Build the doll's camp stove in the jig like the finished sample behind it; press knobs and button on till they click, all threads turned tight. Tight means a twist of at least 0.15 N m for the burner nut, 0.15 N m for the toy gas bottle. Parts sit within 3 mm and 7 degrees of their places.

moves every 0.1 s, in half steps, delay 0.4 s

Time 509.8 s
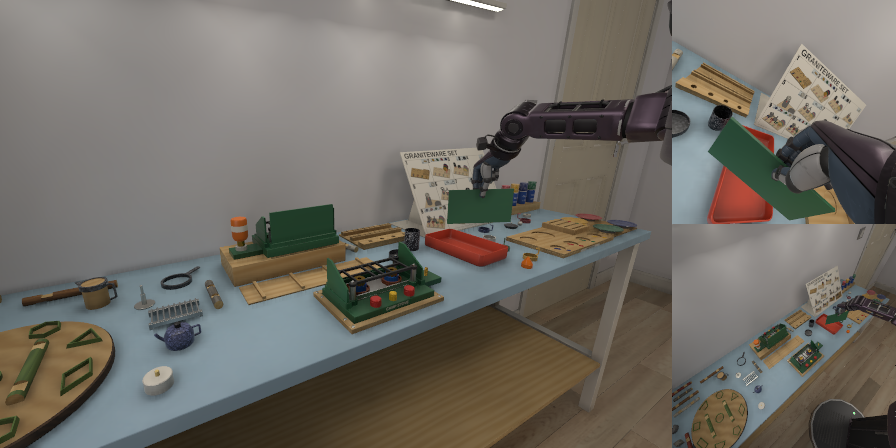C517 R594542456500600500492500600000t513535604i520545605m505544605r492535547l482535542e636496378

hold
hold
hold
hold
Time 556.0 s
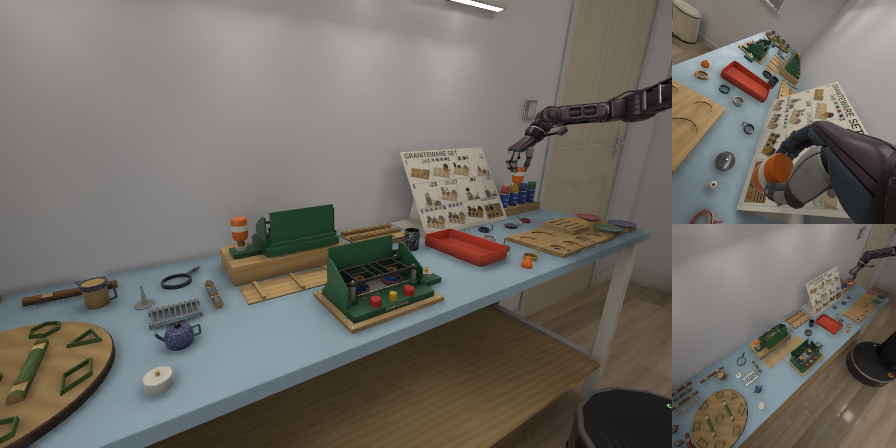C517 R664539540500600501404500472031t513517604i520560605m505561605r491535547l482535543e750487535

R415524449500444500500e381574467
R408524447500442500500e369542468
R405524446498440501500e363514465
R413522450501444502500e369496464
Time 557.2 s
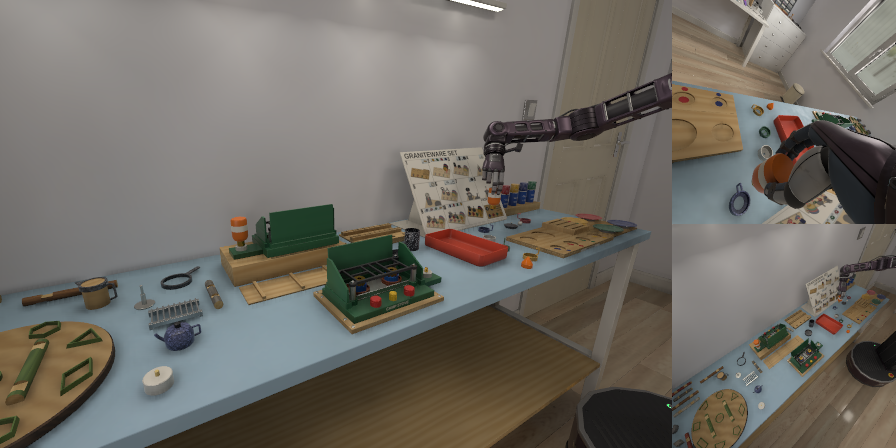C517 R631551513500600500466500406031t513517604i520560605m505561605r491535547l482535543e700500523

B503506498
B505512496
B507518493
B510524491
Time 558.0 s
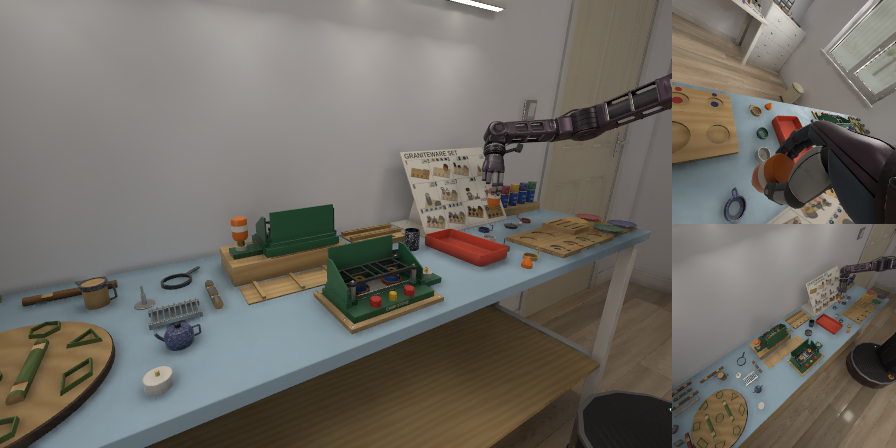C517 R629551509500600500464500407031t513517604i520560605m505561605r491535547l482535543e698500518

B522550481
B525554480
B526558478
B528562477
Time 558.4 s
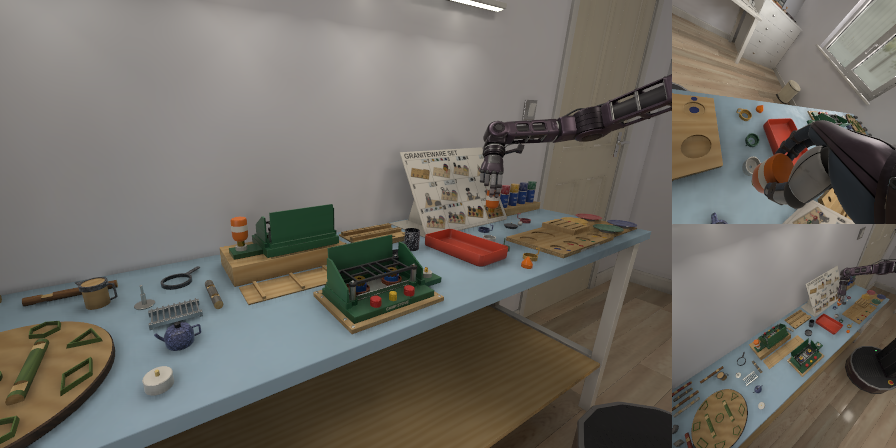C517 R623552499500600500460500408031t513517604i520560605m505561605r491535547l482535543e692500505

B529565475
B530566475
B531569474
B532570473
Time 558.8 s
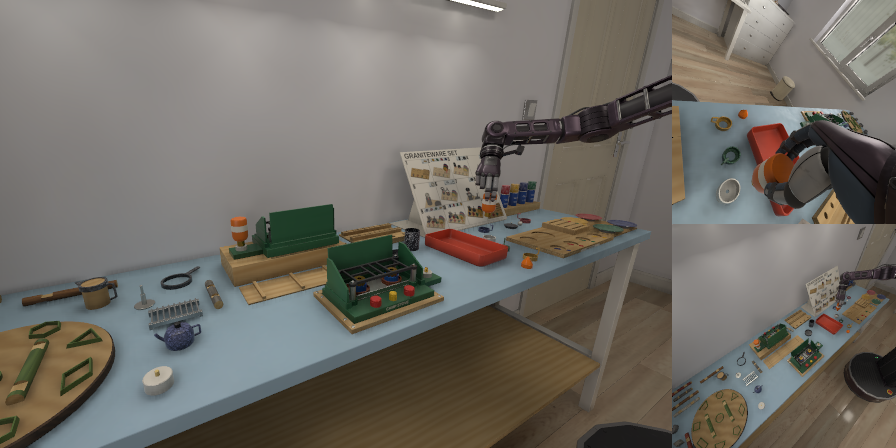C517 R614552488500600500455500411031t513517604i520560605m505561605r491535547l482535543e686500492

B532570473
B532571473
B531571474
B531570473
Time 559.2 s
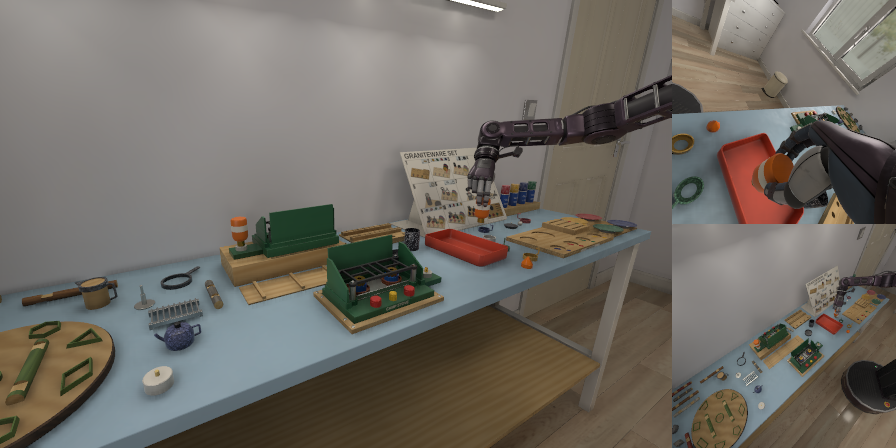C517 R601551470500600500448500414031t513517604i520560605m505561605r491535547l482535543e671500467

B531568474
B531567475
Rt501523493r500501500 B529565476
B528563476
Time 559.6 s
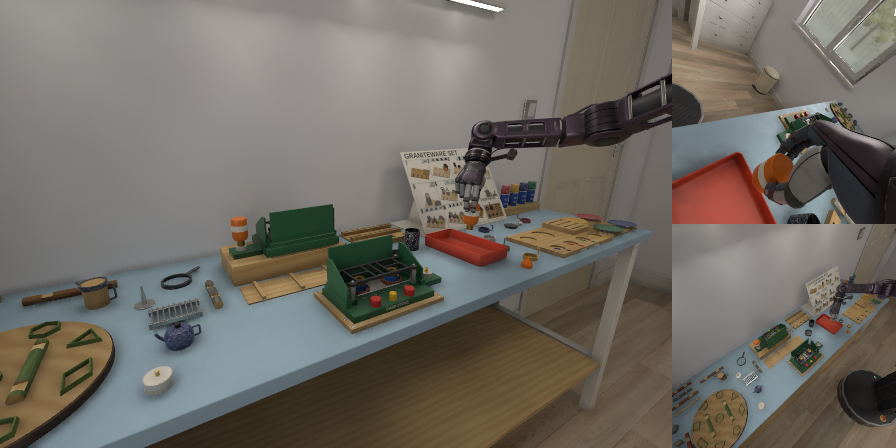C517 R588551457500600500443500418031t513517604i520560605m505561605r491535547l482535543e660500451

B526559477
B525557478
B523552480
B521547482
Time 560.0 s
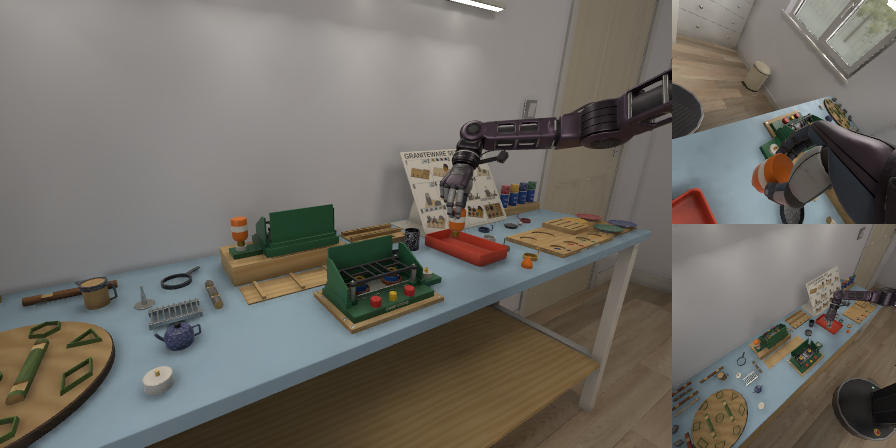C517 R574552444500600500437500423030t512517604i520560605m505561605r491535547l482535543e645500433

B519542484
B516537486
B514532488
B511526491
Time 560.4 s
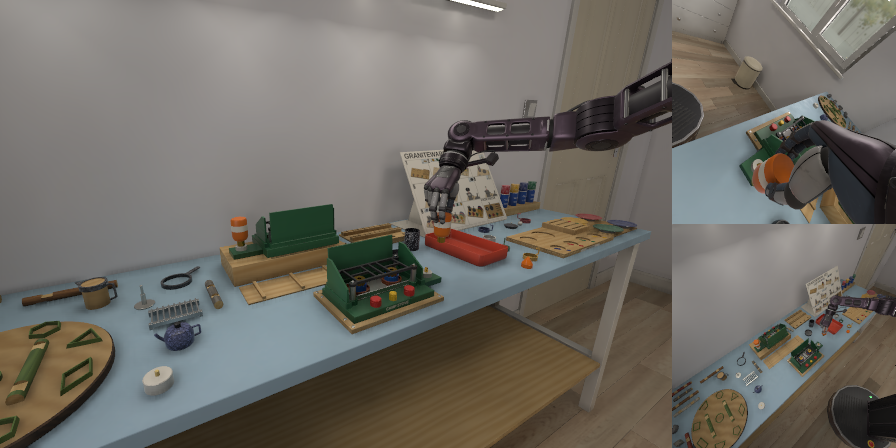C517 R562551433500600500432500426030t512517604i520560605m505561605r491536547l482535543e632500418

B509520493
B506514495
Rt503522493 B503508497
hold
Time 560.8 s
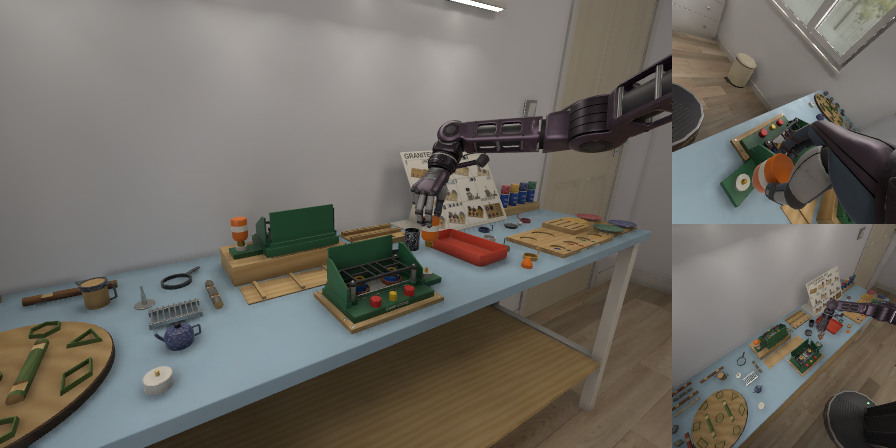C517 R553552427500600500429500429030t512517604i520560605m505561605r491536547l482535543e620500407

hold
hold
hold
hold
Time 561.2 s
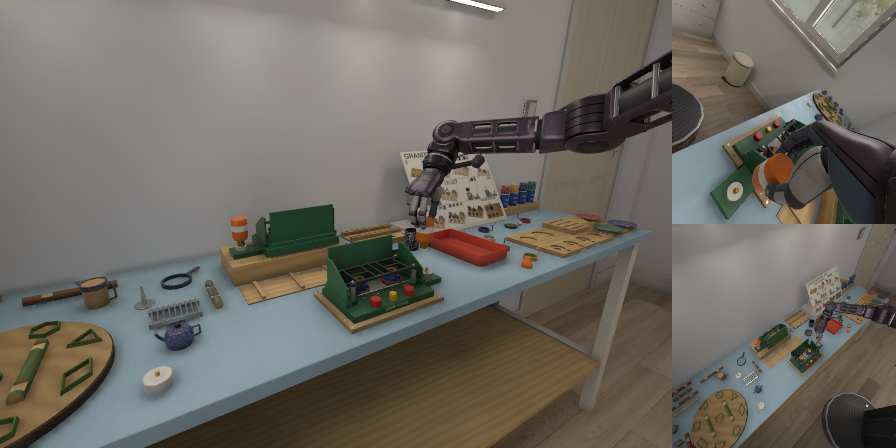C517 R550552425500600500429500430030t512517604i520560605m505561605r491536547l482535543e618500405

R503510498
R507524500e501498502
R513542501e498500501
R513550501e496500501
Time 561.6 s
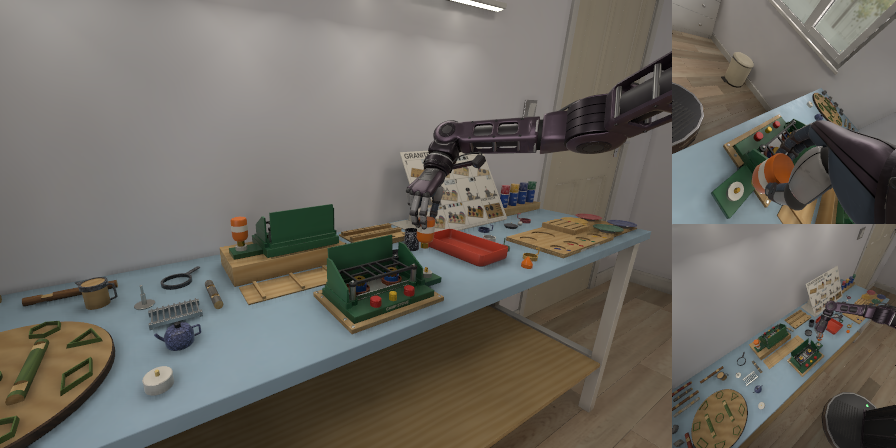C517 R551552425500600500429500430030t512517604i520560605m505561605r491536547l482535543e618500405

R510546500
R506532498
R503514498
R501504497500498500500
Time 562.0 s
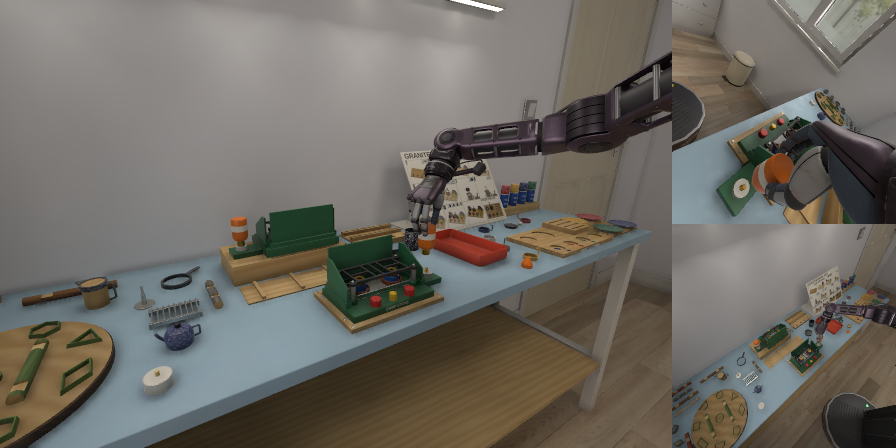C517 R552557426500600500429500430030t512517604i520560605m505561605r491536547l482535543e618500405

hold
R501498497
hold
hold
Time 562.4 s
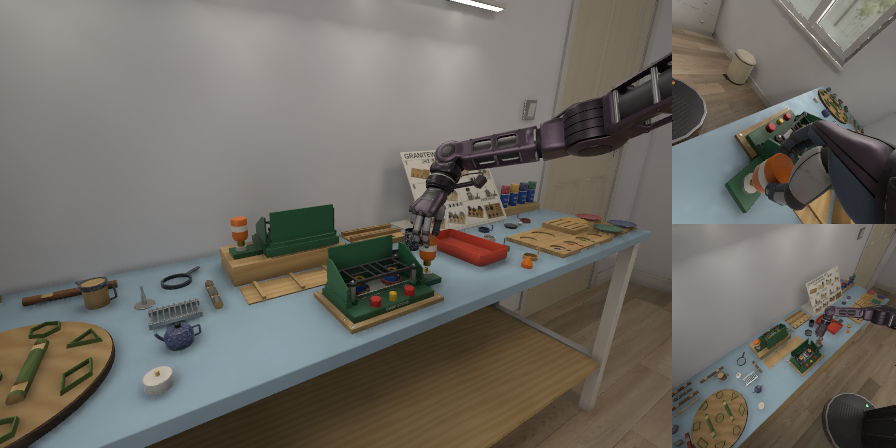C517 R553563426500600500429500430030t512517604i520560605m505561605r491536547l482535543e617502404

hold
R501500497
R501502497
R501508497
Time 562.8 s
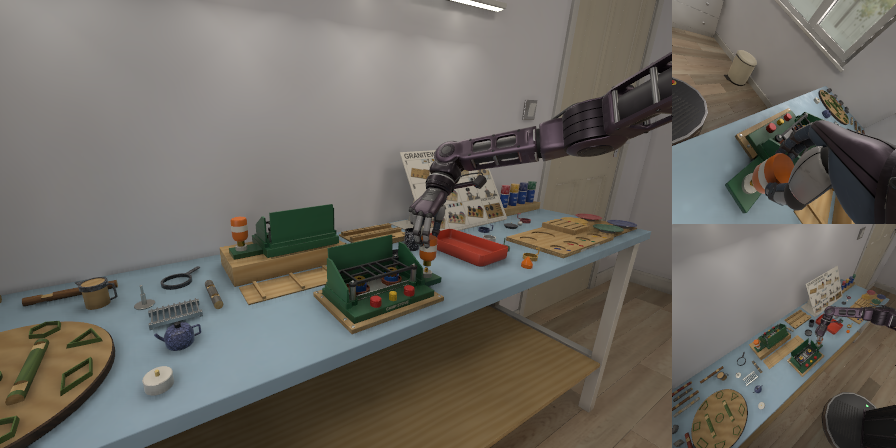C517 R553563426500600500429500429030t512517604i520560605m505561605r491536547l482535543e617502404

R501512497
R501512497t503522494
R499510498
hold
hold
